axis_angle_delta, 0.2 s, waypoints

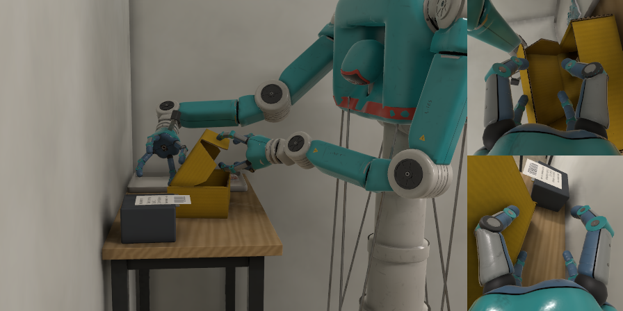R 574 -128 105, 15 85 -50, 88 -34 -32, 99, tips 0 -57 123, 56 0 123, 0 56 123, -57 0 123. L 399 -130 136, 68 -72 -13, -52 -34 -78, 80, tips 0 41 123, 41 0 123, 0 -52 121, -41 0 123. Base. Camera 605 1237 368, -15 -97 -17, -99 15 1

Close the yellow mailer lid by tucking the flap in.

right position: -0.4 0.1 0.1; rotation: -0.11 -0.87 0.48 2.9; gripper: 9.9; thumb: 0.0 -0.1 -0.1; index: 0.0 0.0 0.0; middle: 0.0 0.0 0.0; ring: -0.2 0.0 -0.1
left position: 0.0 -0.7 0.2; rotation: -0.44 0.88 0.16 27.3; gripper: 6.9; thumb: 0.0 0.0 0.0; index: 0.1 0.0 0.0; middle: 0.0 1.2 0.2; ring: 0.0 0.0 0.0
base: 0.0 0.0 0.0
